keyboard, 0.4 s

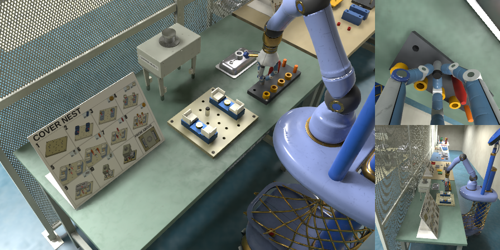R 334 1088 1195, 0 100 -1, 57 1 82, 15, tips 0 -16 147, 13 8 147, -13 7 148. Base. Camera 1146, 0 76 65, 100 0 0

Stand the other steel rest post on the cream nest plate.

> r8 x15 thumb 0 19 -10 index -21 -13 -16 middle 22 -12 -17
